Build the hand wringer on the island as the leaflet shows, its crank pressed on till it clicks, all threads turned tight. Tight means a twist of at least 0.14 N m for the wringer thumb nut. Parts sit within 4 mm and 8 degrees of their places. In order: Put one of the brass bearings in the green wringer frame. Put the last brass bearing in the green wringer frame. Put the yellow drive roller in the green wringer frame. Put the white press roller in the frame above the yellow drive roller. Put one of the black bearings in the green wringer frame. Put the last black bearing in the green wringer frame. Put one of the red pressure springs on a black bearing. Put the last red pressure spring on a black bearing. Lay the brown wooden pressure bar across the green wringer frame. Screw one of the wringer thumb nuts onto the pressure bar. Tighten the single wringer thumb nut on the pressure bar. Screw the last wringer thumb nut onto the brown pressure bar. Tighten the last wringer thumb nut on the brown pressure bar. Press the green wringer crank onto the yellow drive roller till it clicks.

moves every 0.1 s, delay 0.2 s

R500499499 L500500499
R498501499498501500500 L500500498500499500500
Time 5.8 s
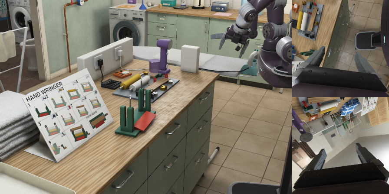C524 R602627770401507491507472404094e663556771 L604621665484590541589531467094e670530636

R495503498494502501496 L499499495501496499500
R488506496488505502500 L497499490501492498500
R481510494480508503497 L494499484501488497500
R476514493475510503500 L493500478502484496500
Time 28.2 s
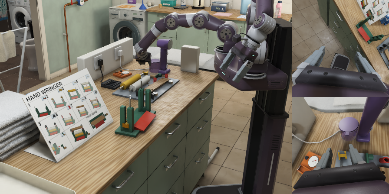C524 R501685813514566574598501481053e541601751 L583619577451587499470484594094e623530633

hold
hold
hold
hold
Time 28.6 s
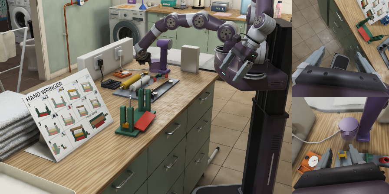C524 R501685813514566574598501481053e541601751 L583619576451587499470484594094e623530633

hold
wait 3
R502498499
hold
R501499499
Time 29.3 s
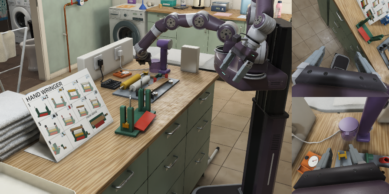C524 R501685813514566574598501481053e541601751 L583619577451587499470484594094e623530633

hold
hold
R501502500
R501507501
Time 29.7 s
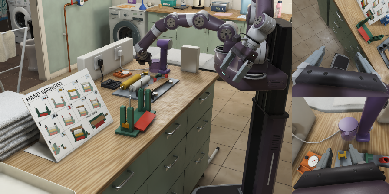C524 R501685813514566574598501481053e541601751 L583619577451587499470484594094e623530633

R501515502501500500500
R501522502
R500525501
R501525500500500500500
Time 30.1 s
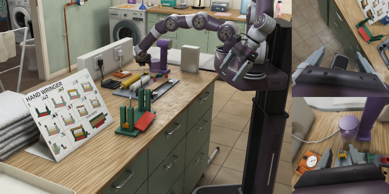C524 R501688813514566574598501480053e541605751 L583619577451587499470484594094e623530633

R501519499
R501513499
hold
hold
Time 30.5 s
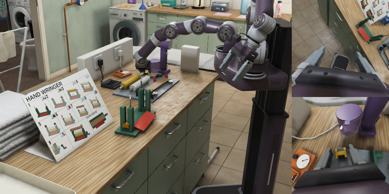C524 R501699814515565574598501480053e540615751 L583619577451587499470484594094e623530633

R501499500
R501499500500500500460
R501499500500500500460
R501499499500500500460
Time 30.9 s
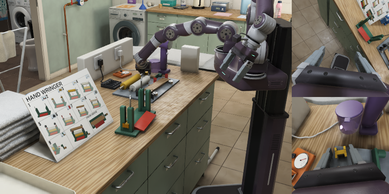C524 R501700813514565574598501480053e540617751 L583619577451587499470484594094e623530633

R501499499500500500490
R501499500500500500490
R501499500500500500490
hold
hold
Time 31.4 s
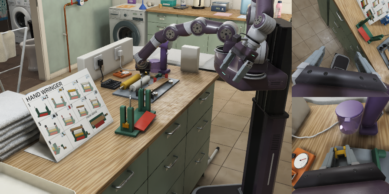C524 R501700813514565574598501480034e540617751 L583619577451587499470484594094e623530633

R501494500
R501488500
R501477500
R501468498
R501464493500499500500
R501465485500496500500
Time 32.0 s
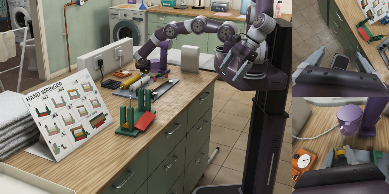C524 R501696814514565574598501481034e540612751 L583619577451587499470484594094e623530633

R500469472500492500500
R500474459500489500500
R500477450500487499500
R499479445500485499500
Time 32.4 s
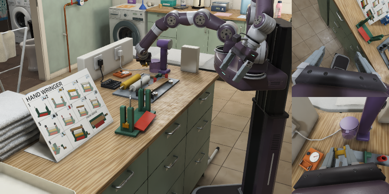C524 R500682807508566575599502488034e541595747 L583619577451587499470484594094e623530633

R499480443500484500500
R500480442500484500500
R500480442500484499500
R499480442500484499500
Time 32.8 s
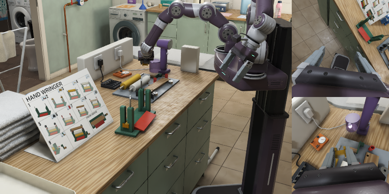C524 R499673784491565576599502510034e545580734 L583619577451587499470484594094e623530633

R499480442500484500500
R499480442499483500500
R499481442499483499500
R499481442500483499500
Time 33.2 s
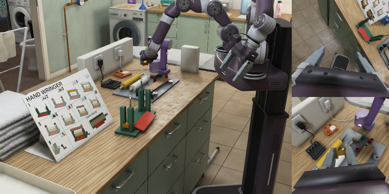C524 R499665759473564572594501534034e551569719 L583619576451587499470484594094e623530633

R499480441500483500500
R499481441500483500500
R499483441500484500500
R499486440500484500500
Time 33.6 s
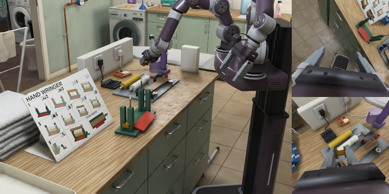C524 R498656733457565563583501556034e560561707 L583619576451587499470484594094e623530633

R499490439500483500500
R499494439500482500500
R500497438499483500500
R500499438499483500500
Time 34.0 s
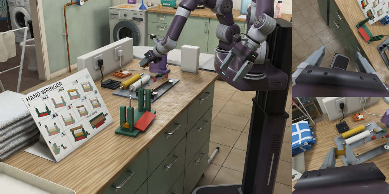C524 R497651707443565551567501574034e566558697 L583619576451587499470484594094e623530633

R500500442499484500500
R500500449500486500500
R500499463500489500500
R500499477499493500500
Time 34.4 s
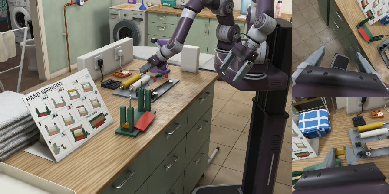C524 R497650681433565536547501588034e570559688 L583619576451587499470484594094e623530633

R500499489
hold
R501499501
hold
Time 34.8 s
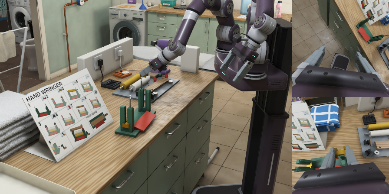C524 R497650670429565528538501593034e571561684 L583619576451587499470484594094e623530633

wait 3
R500499502
R500499503
hold
hold
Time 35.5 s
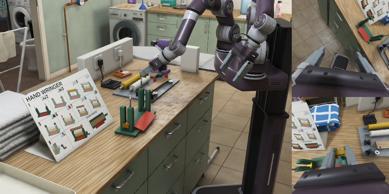C524 R497650670429565528537501593034e571561684 L583619576451587499470484594094e623530633

hold
R502503500500499500500
R504508498
R504513498
R502518500499500499500
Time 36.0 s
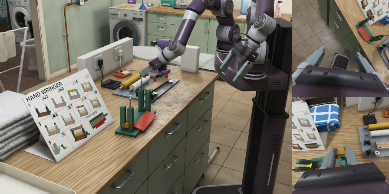C524 R497651670429565527537501593034e571561684 L583619576451587499470484594094e623530633

R501523500e491513493
R501524501e491516491
R501519501e494514494
R501512501e497509497
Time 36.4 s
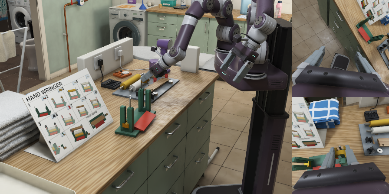C524 R498659669430566527537501593034e569566681 L583619576451587499470484594094e623530632

R501504501e499503499
Re499502500
hold
hold
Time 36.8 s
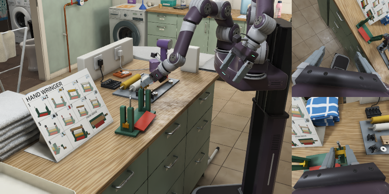C524 R498665669430566527537501593034e567570680 L583619576451587499470484594094e623530632

hold
R501503501500500500509
R500506501
R500508501
R501509501
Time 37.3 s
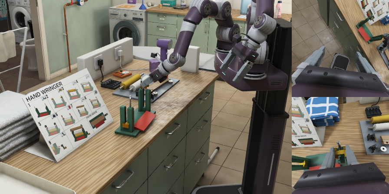C524 R498666669430566527537501593034e567571679 L583619576451587499470484594094e623530633

R501511501
R501512500
R500512500499499500500
R500513501
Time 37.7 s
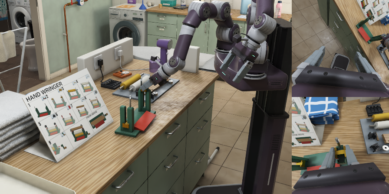C524 R497670669430566527537501593034e565574678 L583619576451587499470484594094e623530633

R501513501
R501514500
R501521501500500500509
R500528502500500499509
